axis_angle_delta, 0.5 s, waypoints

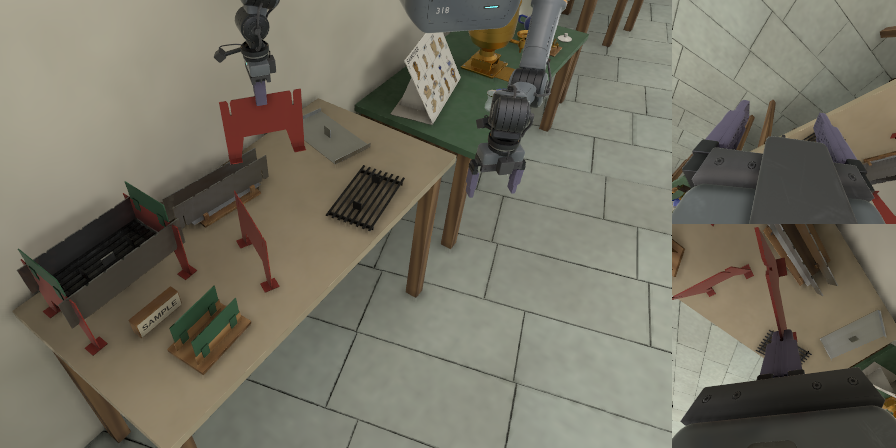R 183 -574 1150, 0 0 -100, -99 -15 0, 3. L 532 -46 1071, 0 0 -100, 0 -100 0, 94. Base. Camera 1460 -550 1937, -70 10 -71, 14 99 -1

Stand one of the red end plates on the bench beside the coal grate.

right position: 0.1 0.0 0.3; rotation: 0.04 -1.00 -0.02 0.1; gripper: 0.0
left position: 0.1 -0.1 0.0; rotation: 0.99 -0.14 0.06 0.1
base: -5.0 -5.5 12.0
